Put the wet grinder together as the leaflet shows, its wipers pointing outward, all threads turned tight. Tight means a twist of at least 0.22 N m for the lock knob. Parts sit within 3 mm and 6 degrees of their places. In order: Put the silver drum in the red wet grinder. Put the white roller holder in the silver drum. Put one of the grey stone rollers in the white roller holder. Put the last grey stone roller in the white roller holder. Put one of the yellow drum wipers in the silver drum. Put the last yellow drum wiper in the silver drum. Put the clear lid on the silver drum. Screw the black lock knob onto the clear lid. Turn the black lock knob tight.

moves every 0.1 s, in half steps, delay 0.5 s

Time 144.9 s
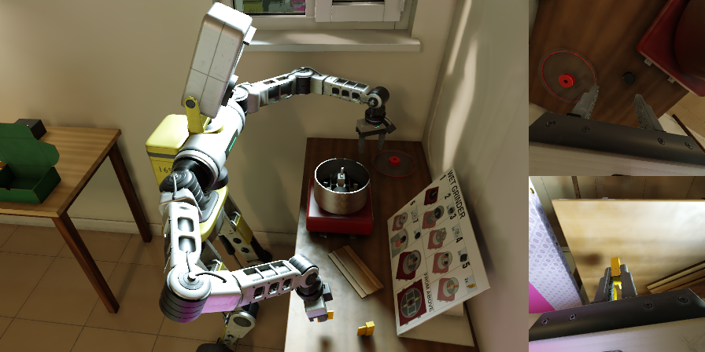C541 R520740385526597503492500600014e448658352 L581718536501600500402501478062e521666576

R526446559499508499500e542472511
R535446578499506499500e564466518
R540448588499506499500e576466528
R541450592500508497500
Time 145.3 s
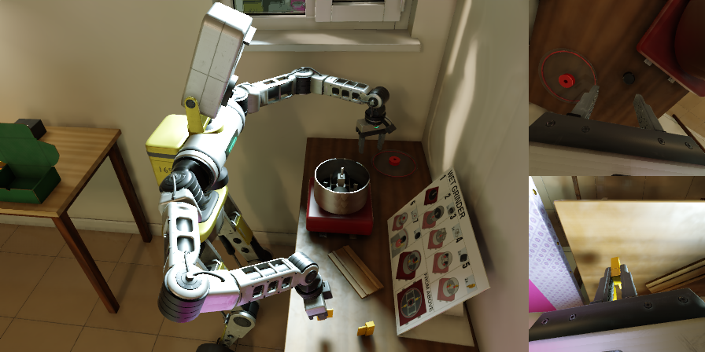C541 R521738386526597503492499600014e449657352 L581718536501600500402501478062e521666576

R543450593500508497500
R541450592500506500500
R538448592500504500500
R540448593501504499500e569462566
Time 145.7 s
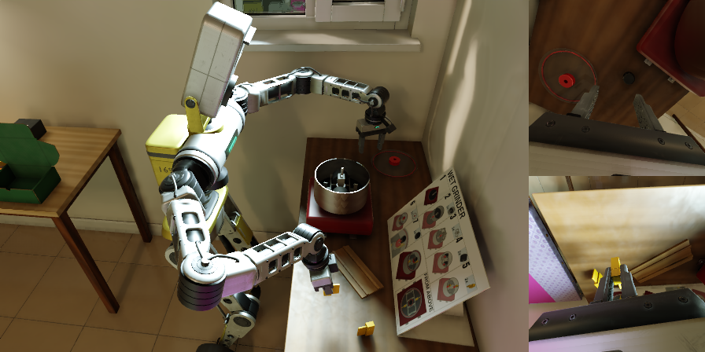C541 R527727400527596500497501600014e457652355 L581718536501600500402501478062e521666576

R540450593501504499500e564466569
R538452595500504500500e561474575
R535456598500504500500e557476582
R535458598500504500500
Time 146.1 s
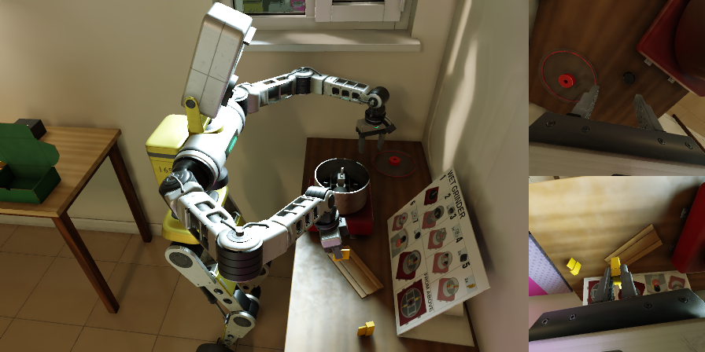C541 R537715423528596498503501600014e479644368 L581718536501600500402501478062e521666576

R535464600501504501500
R535468603501504501500
R535476603500504500500
R534482605501504499500
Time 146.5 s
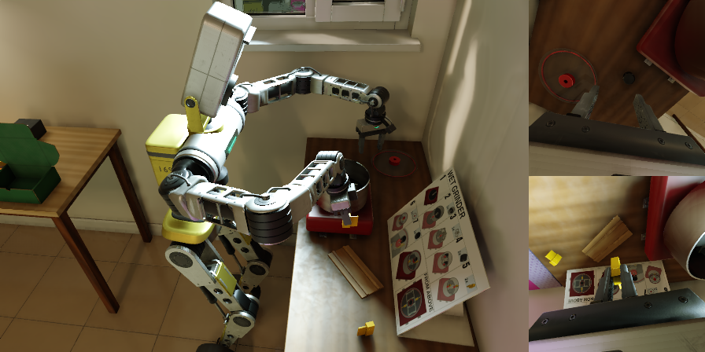C541 R544705441528596497506501600014e490639380 L581718536501600500402501478062e521666576

R531496602503504500500
R531512593503504500500
R524528572
R517540548501502499500
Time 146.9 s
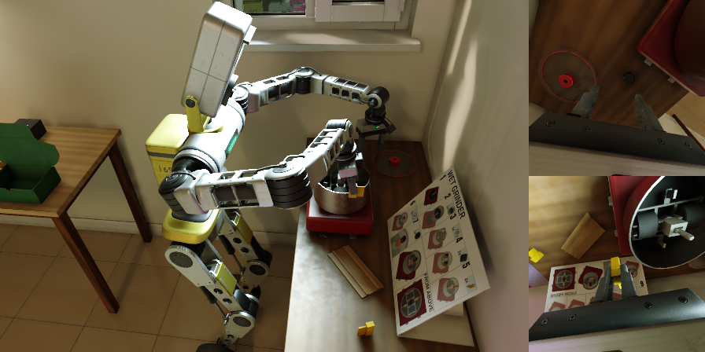C541 R552697463526596496509501600014e500636401 L581718536501600500402501478062e521665576

R510544521
R504544507500500500500
R500538500
R500528500
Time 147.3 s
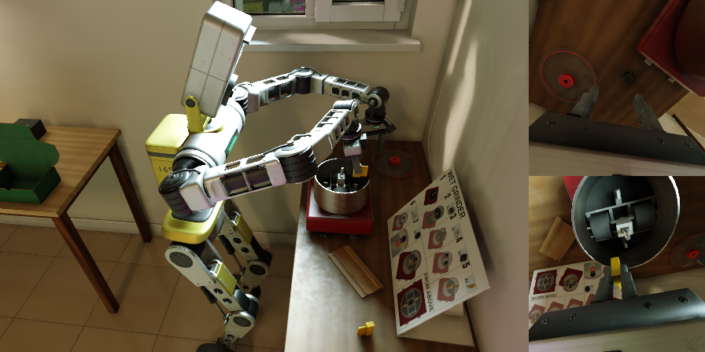C541 R558698485525597497512500599014e506639423 L581718536501600500402501478062e521665576

R500514500
R500504500
hold
hold
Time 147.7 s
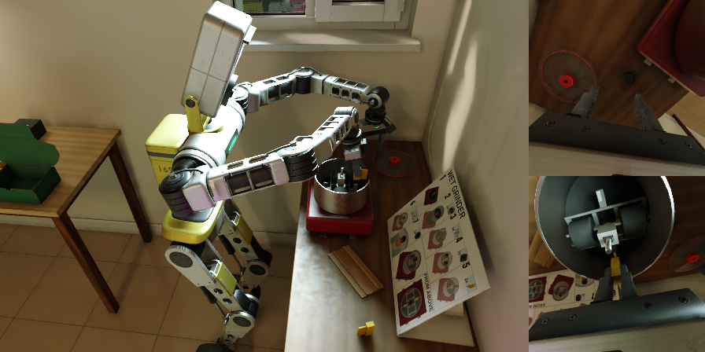C541 R560708490525597497513500599014e507646431 L581718536501600500402501478062e521665576

R499502499
R499504499
R500508497500502500500
R501510499
R500510500
R500510500
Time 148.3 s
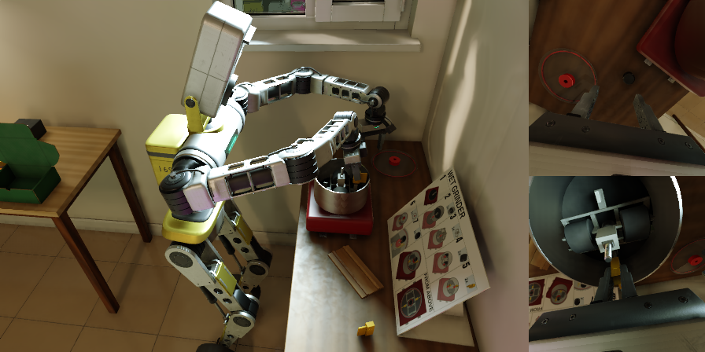C541 R560710490526597497513500599014e508647431 L581718536501600500402501478062e521665576

R500512500
R500512500
R500510500
R500508500
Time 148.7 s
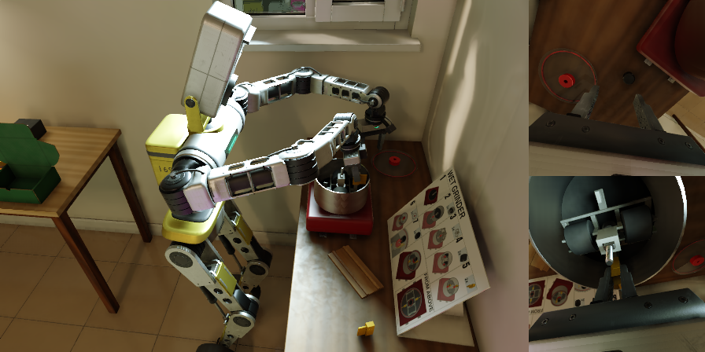C541 R560712489525597497514500599014e508648431 L581718536501600500402501478062e521665576

R500510500
R500510500
R500510500
R500510500
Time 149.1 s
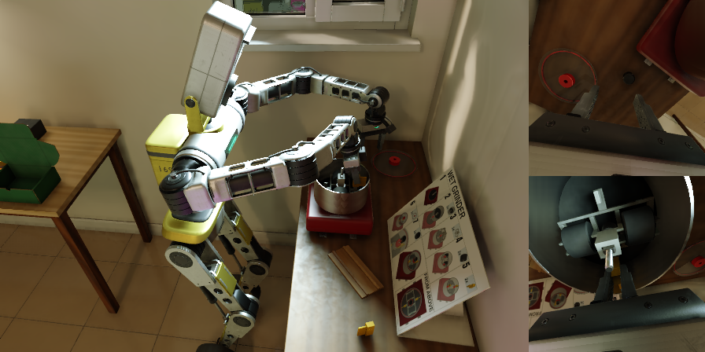C541 R560714489525597497514500599014e508649431 L581718536501600500402501478062e521665576

R500510500
R500508500
R500506500
hold
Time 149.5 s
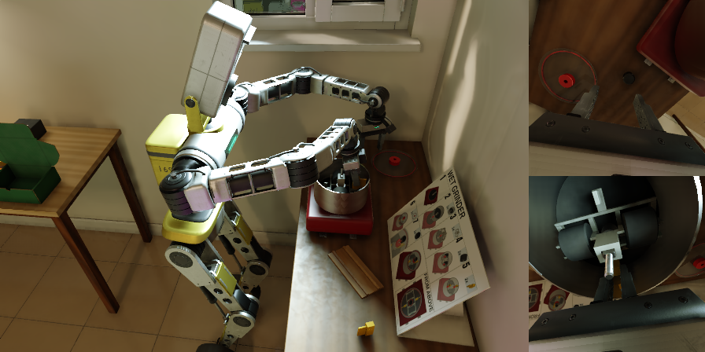C541 R560716489526597496514500599014e508650431 L581718536501600500402501478062e521665576

hold
hold
R500500500500500500517
hold
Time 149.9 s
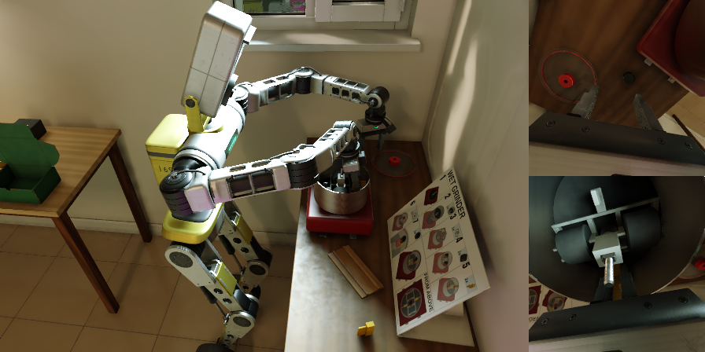C541 R560719489526597497514500599014e508651431 L581718536501600500402501478062e521665576

hold
hold
R500498500
R500482500
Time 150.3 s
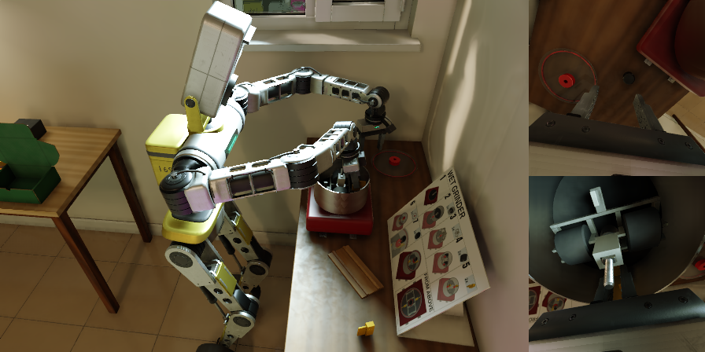C541 R560719489526597497514500599015e508651431 L581718536501600500402501478062e521665576

R499462499500502500500
R499444493501504499500
R499436484503510500500
R497442460507528501500e493460465
R494456435511546503503e491464443
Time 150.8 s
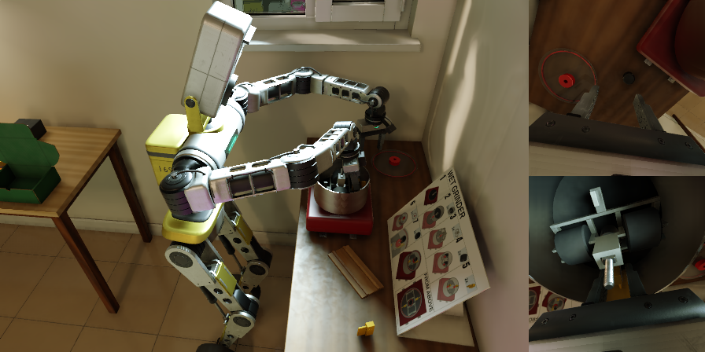C541 R560719489526597497514500599031e508651431 L581718536501600500402501478062e521665576

R494480409516562504500e489476421
R491502395518572507500
R490518388518578507500
R490526388517580506503
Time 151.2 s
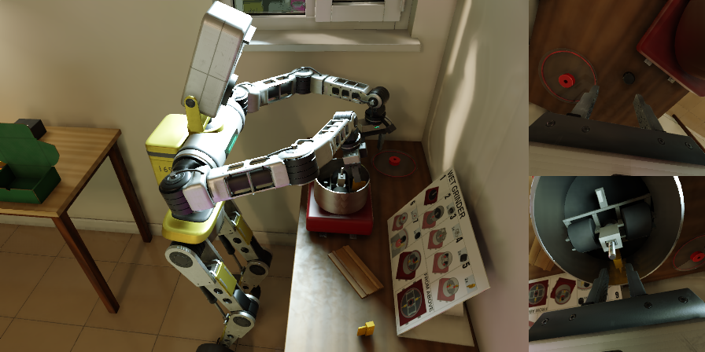C541 R560707487526597497518499598031e507645429 L581718536501600500402501478062e521665576

R490530388514578506500
R490530388514578506500
R490530388513580507500
R490530388513580507503
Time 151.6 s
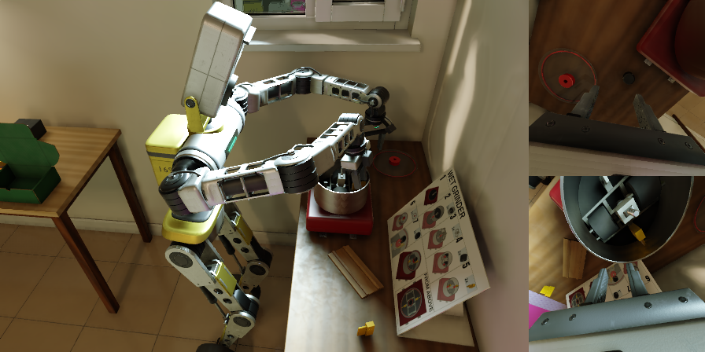C541 R558703466521598497564489576034e504639407 L581718536501600500402501478062e521666576

R490530388510580507500e463508441
R490530388508578506500
R493530388508578506500
R491532390507580507503
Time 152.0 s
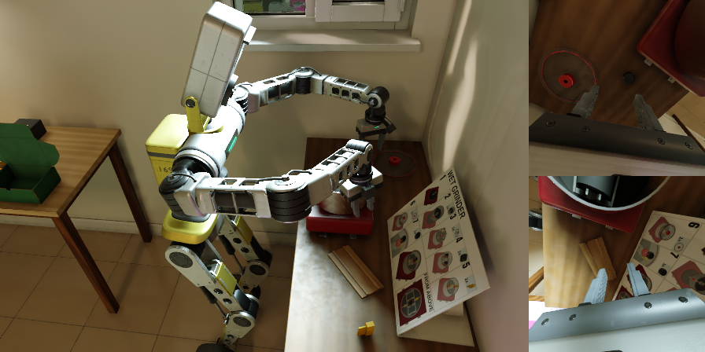C541 R556709441515599498596486524037e497642389 L581718536501600500402501478062e521666577

R491534390506580508500
R491538393504576507500
R491546398503572506500
R491556409503566506500
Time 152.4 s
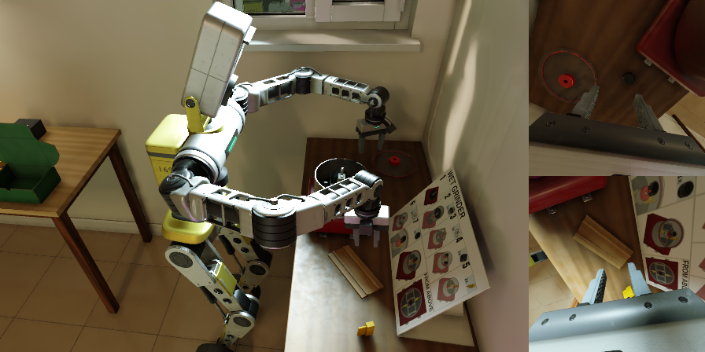C541 R554716417509600499593491464040e489645377 L581718536501600500402501478062e521666577

R494558429501550504500
R496554451500534503500e503522500
R499532476499518501500
hold
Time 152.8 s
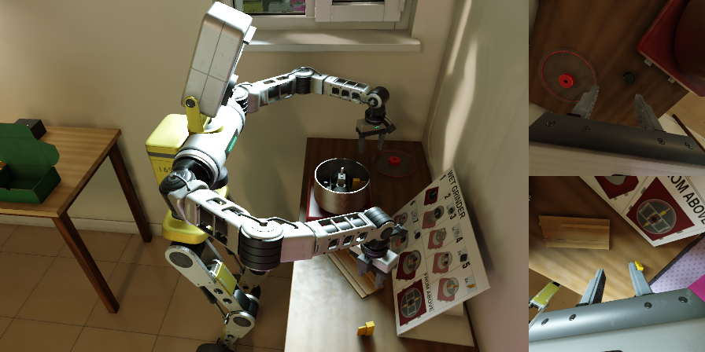C541 R552723395504600500562497421043e485649371 L581718536501600500402501478062e521666577

hold
R500500500
R500502500
R501512499500504500500
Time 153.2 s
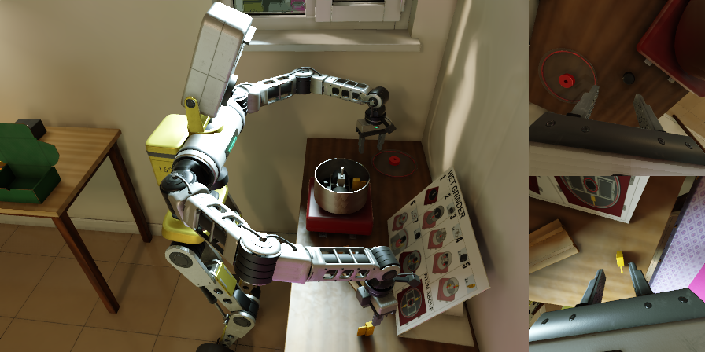C541 R550736379500600501525501403043e484656369 L581718536501600500402501478062e521666577

R503526500500510500500
R503538500500510500500
R503544500500508500500
R501540499
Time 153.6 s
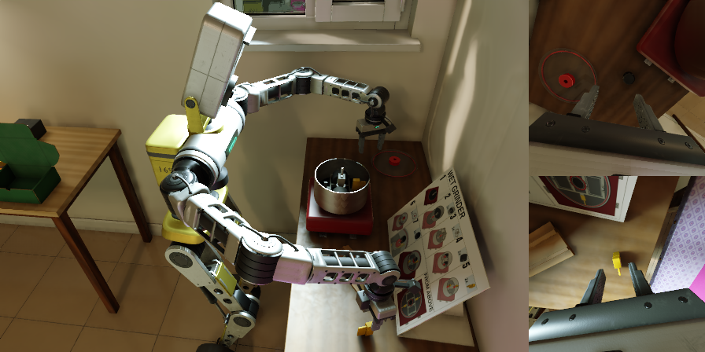C541 R551736379500600500524500403043e484656369 L581718536501600500402501478062e521666577

R500532500
R500518500
hold
hold
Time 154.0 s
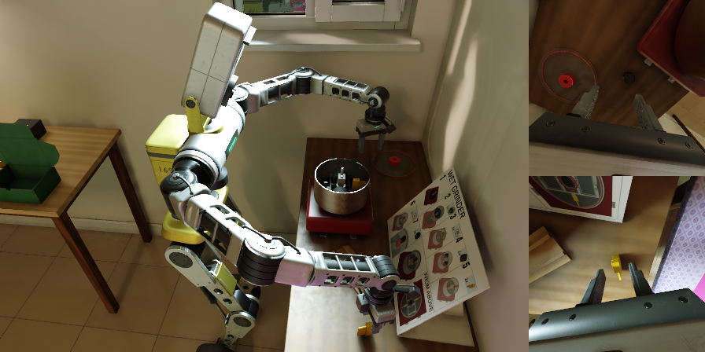C541 R551741378500600500519500402043e485659370 L581718536501600500402501478062e521666577

R500500500500500500460
R500500500500500500460
R500500500500500500463
hold
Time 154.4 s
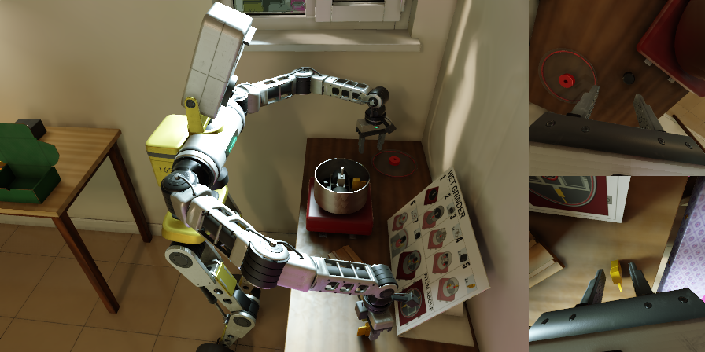C541 R551748378500600500517500401043e486663372 L581718536501600500402501478062e521666576

R500498500
R500490500
R500480500
R500472500
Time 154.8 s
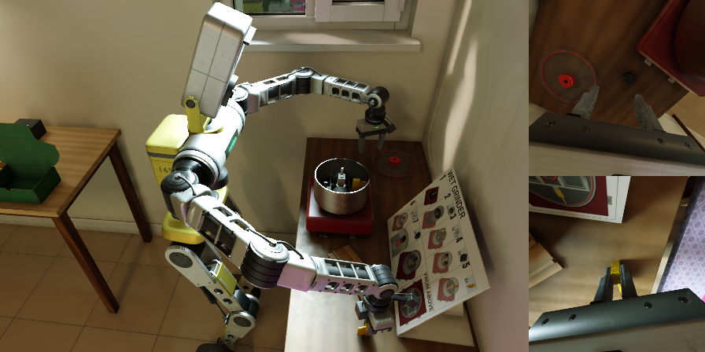C541 R551748378500600500517500401014e486663372 L581718536501600500402501478062e521666576

R500468500
R500472500
R500478500
R500488500
R500494500
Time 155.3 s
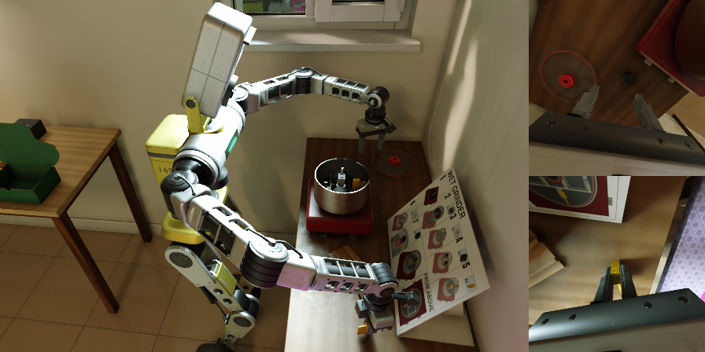C541 R551745378500600500517500401013e486660371 L581718536501600500402501478062e521666576

hold
R500500500
R499498504
R493480518499504499500
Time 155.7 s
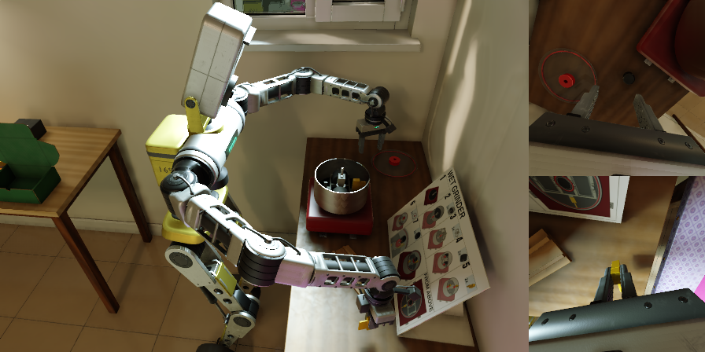C541 R551740378500600500517500401013e485658370 L581718536501600500402501478062e521666576

R487460538499508499500
R485448564499510499500
R482446583499510499500
R482448598499510499500e506454514
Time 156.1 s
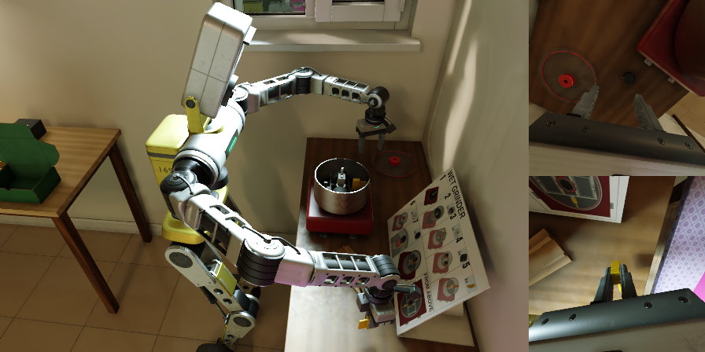C541 R551739378500600500517500401013e485658370 L581718536501600500402501478062e521666576

R482450603499510499500
R483450605499510499500
R485450603499510499500
R486448602500508500500
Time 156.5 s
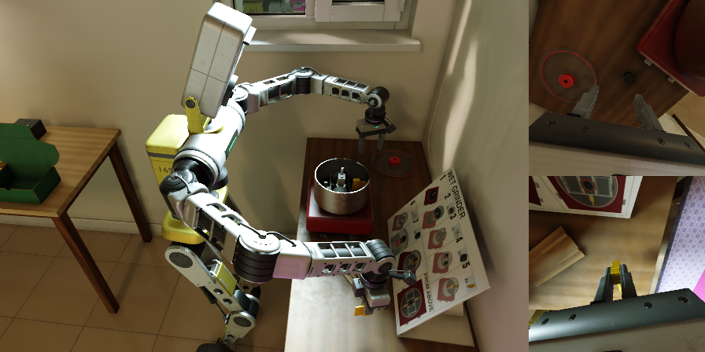C541 R548730389502600499511499401013e483650369 L581718536501600500402501478062e521666576

R486448602500506500500
R486448605500506500500
R486450605501506501500e528464559
R487454606501506501500
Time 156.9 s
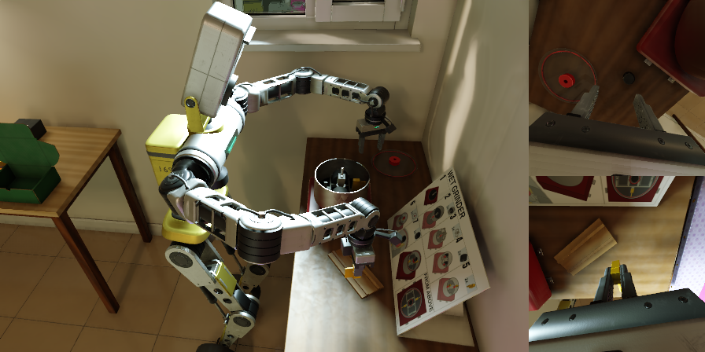C541 R545721409503600497504497400013e485643373 L581718536501600500402501478062e521666576

R489456607503506500500
R487460609503506500500
R487466609501506501500
R487474612503506503500
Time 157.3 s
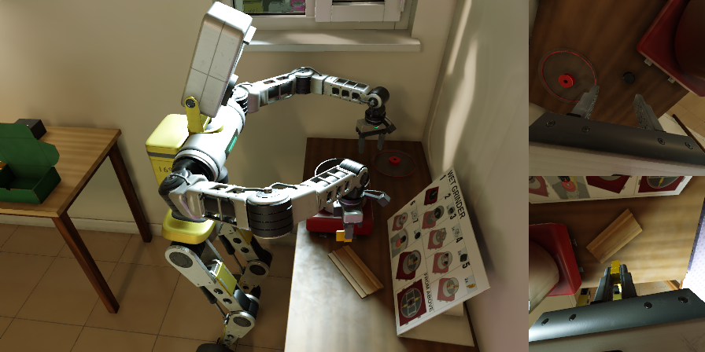C541 R541708434503600496498496400013e493634387 L581718536501600500402501478062e521665576

R489480613504508501500
R487494609503508500500
R489512602501506501500
R490530581503504503500
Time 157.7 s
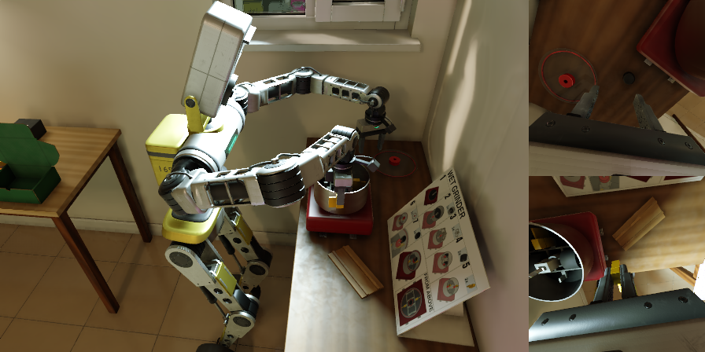C541 R538698458503600497494498400013e499629403 L581718536501600500402501478062e521665576

R494542554503504500500
R499546527
R500546508
R501538501
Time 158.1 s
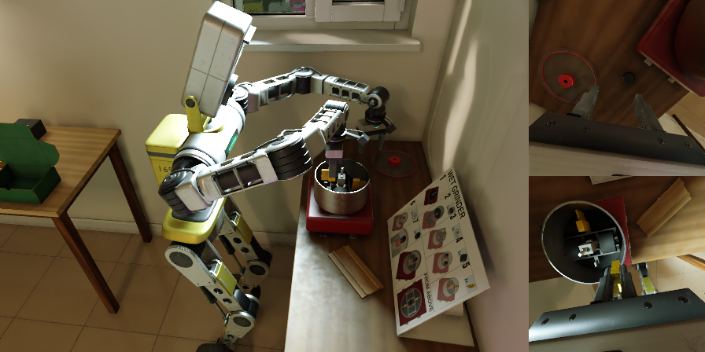C541 R536695480501600499489499401013e502629418 L581718536501600500402501478062e521665576

R500530500
R500516500
hold
hold
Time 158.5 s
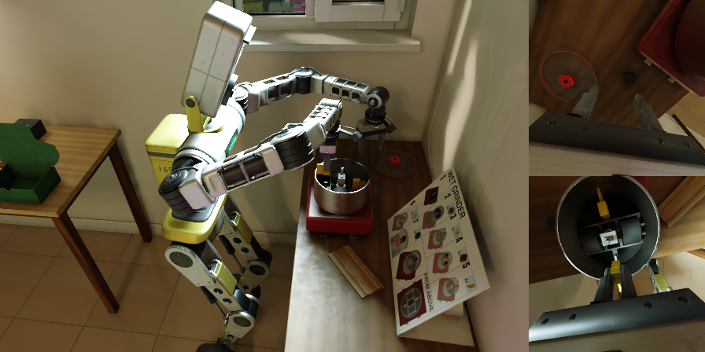C541 R534705493500600500486500401013e505635429 L581718536501600500402501478062e521665576

hold
hold
R500504500501500501500
R501508499
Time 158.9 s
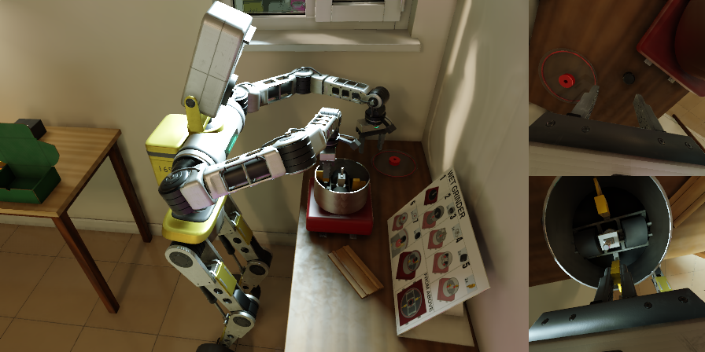C541 R535710493501600500486500401013e505637429 L581718536501600500402501478062e521665576

R500510497
R500510500
R500510500
R500510500
R500510500
R500512500
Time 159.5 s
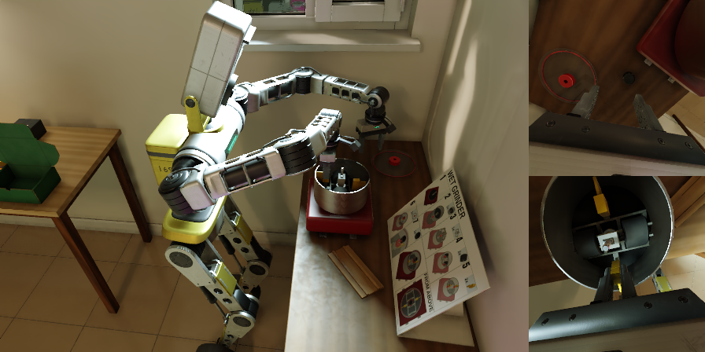C541 R535711493500600501486501401013e506638429 L581718536501600500402501478062e521665576

R500512500e500500508
R500510500
R500508500
R500510500
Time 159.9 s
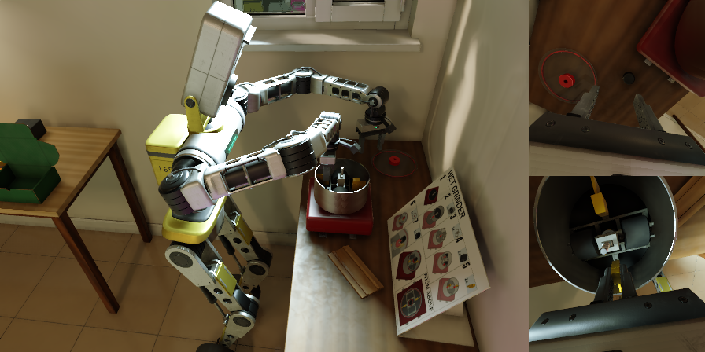C541 R535713493500600501486501401013e506639429 L581718536501600500402501478062e521665577

R500512500
R500510500
R500508500
hold
